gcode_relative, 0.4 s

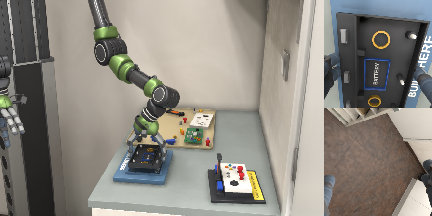R 310 -221 1003, 58 0 -82, 82 0 58, 126, tips 0 -75 146, 12 74 147, -12 74 147. L 510 182 888, 1 0 -100, -75 -67 -1, 103, tips 0 59 146, 12 -61 147, -12 -61 147. Base. Camera 1600 -653 1534, -73 61 -32, 64 77 0

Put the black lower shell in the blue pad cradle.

T2 G91 G1 X-0.4 Y0.3 Z-9.4 A0.8 B0.2 C0.0 S87.5
